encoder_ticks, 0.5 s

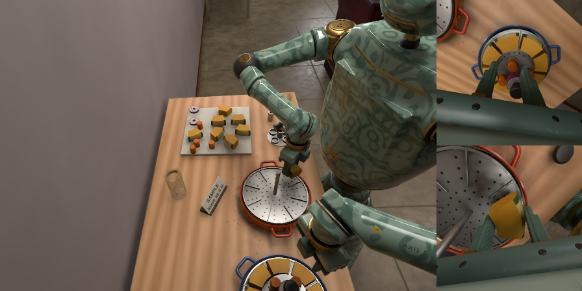R joints 84 15 -100 121 -137 101 136, 293 -16 113, 1 0 -100, -87 -50 -1, 46. L joints 119 60 -117 114 128 -96 80, 421 301 227, 0 0 -100, -3 100 0, 36. Torso joints 398. Base. Camera 648 454 867, -15 -65 -75, -95 30 -7
3006,2223,906,3427,489,3202,3597,46,3398,2735,718,3340,3503,954,2962,36,398,0,0,2048

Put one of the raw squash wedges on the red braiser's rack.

2982,2222,884,3403,467,3181,3593,43,3398,2735,718,3340,3504,955,2961,36,398,0,0,2048
